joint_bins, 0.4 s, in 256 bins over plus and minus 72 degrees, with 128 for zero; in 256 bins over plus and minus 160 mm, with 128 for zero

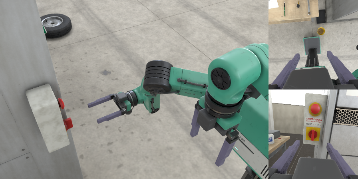R joints 112 28 143 112 144 107 19, 449 -493 1119, 100 1 2, 1 -100 0, 80. L joints 143 7 -84 79 142 -108 84, 327 -54 1378, 0 0 -100, 0 -100 0, 80. Torso joints 876. Camera 648 163 1902, -35 -62 -70, -87 49 1

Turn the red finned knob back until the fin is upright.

done
